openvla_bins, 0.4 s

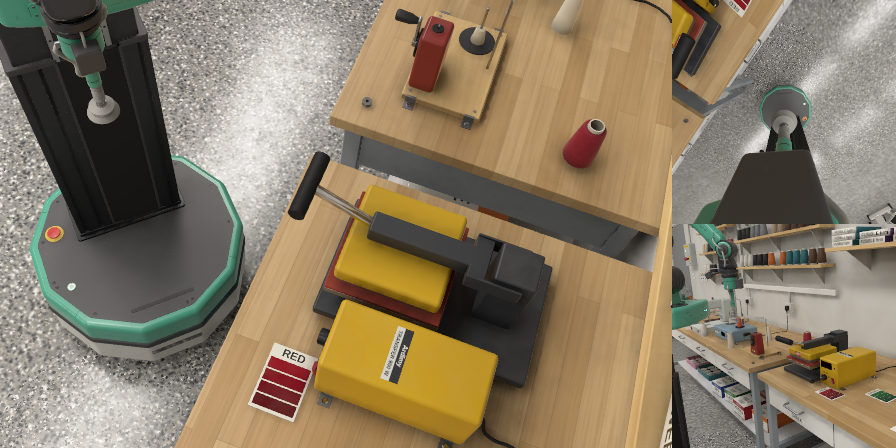R -324 -157 1031, -8 49 87, -90 33 -27, 40. Camera 1206, 8 -49 -87

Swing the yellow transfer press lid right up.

125 142 154 128 128 128 255
